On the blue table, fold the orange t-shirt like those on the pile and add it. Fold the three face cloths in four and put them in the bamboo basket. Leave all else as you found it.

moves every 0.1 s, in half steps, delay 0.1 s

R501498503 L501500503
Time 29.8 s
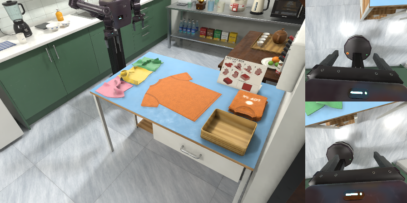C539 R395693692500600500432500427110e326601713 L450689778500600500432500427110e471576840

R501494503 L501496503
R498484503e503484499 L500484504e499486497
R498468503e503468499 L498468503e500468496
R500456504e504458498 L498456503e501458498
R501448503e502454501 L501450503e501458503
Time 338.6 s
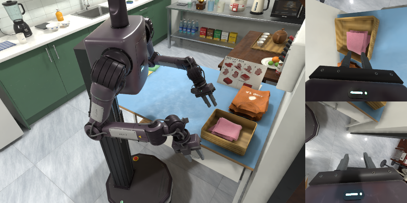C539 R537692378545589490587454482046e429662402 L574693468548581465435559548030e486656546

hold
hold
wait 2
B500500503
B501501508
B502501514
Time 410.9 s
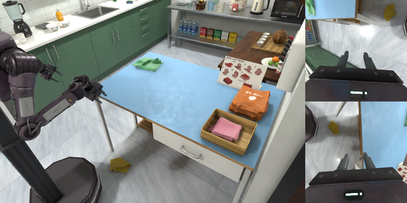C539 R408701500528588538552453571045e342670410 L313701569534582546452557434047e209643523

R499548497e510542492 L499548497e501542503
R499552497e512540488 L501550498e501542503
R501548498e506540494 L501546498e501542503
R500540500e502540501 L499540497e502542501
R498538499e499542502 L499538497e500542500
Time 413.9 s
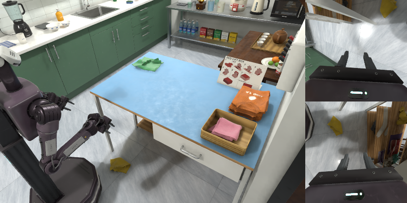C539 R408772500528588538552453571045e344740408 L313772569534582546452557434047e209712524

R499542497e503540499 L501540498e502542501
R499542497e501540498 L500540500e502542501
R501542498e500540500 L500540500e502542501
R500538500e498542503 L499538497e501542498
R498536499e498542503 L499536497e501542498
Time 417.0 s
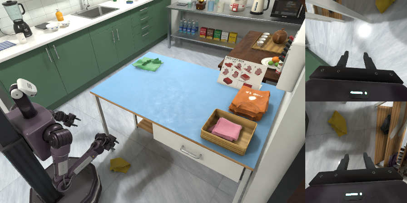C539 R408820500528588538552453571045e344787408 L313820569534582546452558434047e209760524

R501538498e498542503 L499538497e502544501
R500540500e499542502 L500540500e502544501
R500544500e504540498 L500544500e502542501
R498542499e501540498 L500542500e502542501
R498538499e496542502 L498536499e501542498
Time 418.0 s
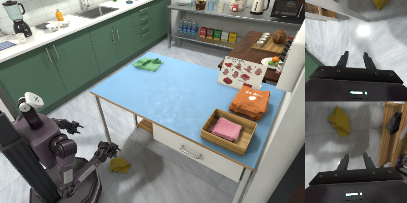C539 R408843500528588538552453571045e344810408 L313843569534582546452557434047e209783524

R498542499e501542498 L500542500e502544501
R501540498e498542503 L500540500e501544498
R500540500e499542502 L498538499e501542498
R500540500e500542500 L499540497e500542500
R501540498e500542500 L501540498e502542501
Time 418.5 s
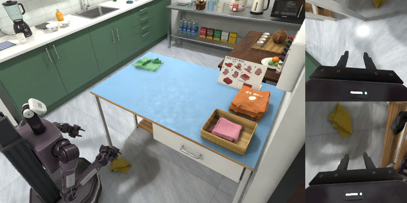C539 R408854500528588538552453571045e344822408 L313855569534582546452558434047e209795524

R501540498e499540502 L500540500e502542501
R500542500e503540499 L500540500e502542501
R498540499e500542500 L498538499e500542500
R500540500e499542502 L498540499e500542500
R500540500e500542500 L501542498e502544501
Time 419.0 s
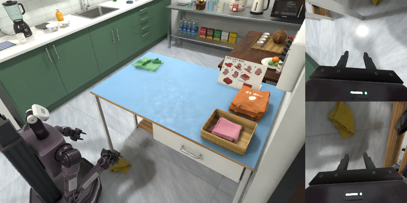C539 R408865500528588538552453571045e344831408 L313865569534582546452558434047e209804524

R500540500e499542502 L501540498e503544499
R501540498e499542502 L500538500e501544498
R501538498e498542503 L500538500e500542500
R500532500e492542509 L498534499e501544498
R500526500e486540515 L498526499e502542497
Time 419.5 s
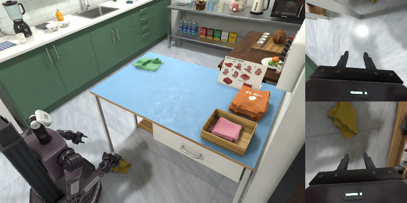C539 R408876500528588538552453571045e344842409 L313876569534582546452558434047e209815524

R498518499e492528509 L501518498e502530497
R500510500e502514501 L501510498e502516501
hold
R501502498 L500500500
hold
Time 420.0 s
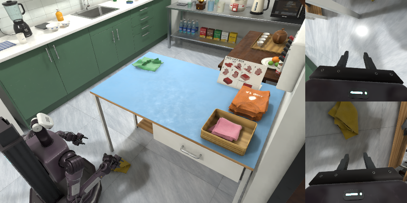C539 R408879500528588538552453571045e342849411 L313879569534582546452558434047e209822523

hold
hold
R499516506496498502500
R499532513492496505500
R499546521488494509500
R498556527482492510500
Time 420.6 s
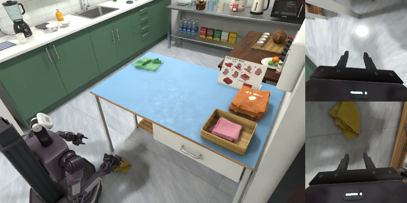C539 R408884502525590535552457574045e345851415 L313879569534582546452558434047e209822523

R497566531482490510500
R500570531481490512500
R499572532478490512500
R498572534478488512500
R501572533479490511500
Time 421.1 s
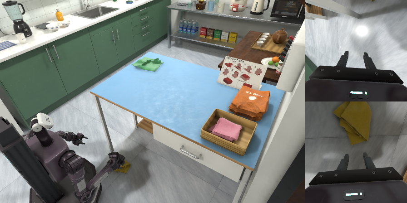C539 R408903511512598518548479585045e357854428 L313879569534582546452558434047e209822523

R498570534481490512500
R499560528484490511500
R498548522488492509500
R499536516490496505500
R500524512493498503500
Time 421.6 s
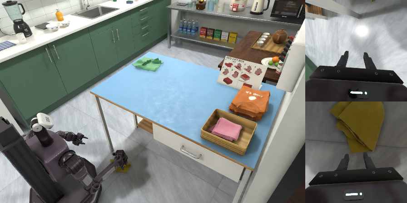C539 R408920519501600502542498591045e367853441 L313879569534582546452558434047e209822523

R500510507
R499502502
hold
hold
hold
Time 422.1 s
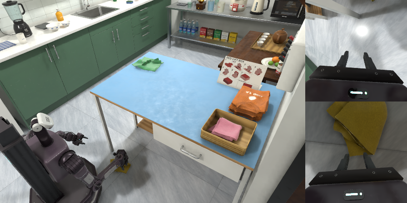C539 R408922520500600500541500591045e368853442 L313880569534582546452558434047e209822523

hold
R502500501
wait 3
R500506500500498500500
R501516498
R501526498
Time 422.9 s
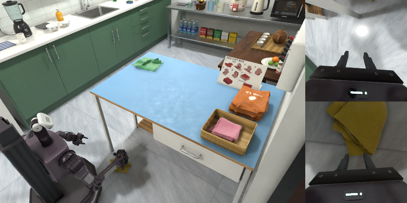C539 R408924520500600500540500591045e369853442 L313879569534582546452558434047e209822523

R501530498499500502500
R501530498
R498528499
R498522499
R500514500
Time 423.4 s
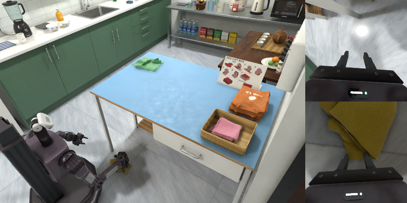C539 R408932520499600499540501592045e372852443 L313879569534582546452558434047e209822523

hold
hold
R501500498
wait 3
R500500500
R500502500
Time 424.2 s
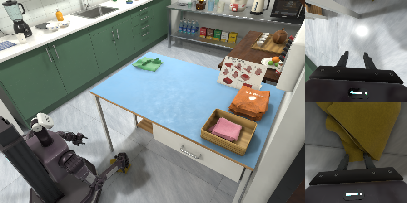C539 R408933520499600500540501592045e373852443 L313880569534582546452558434047e209822523

R500504500
R500504500
R500504500500500500490
R502504501500500500490
R501504503500500500490
R501504503
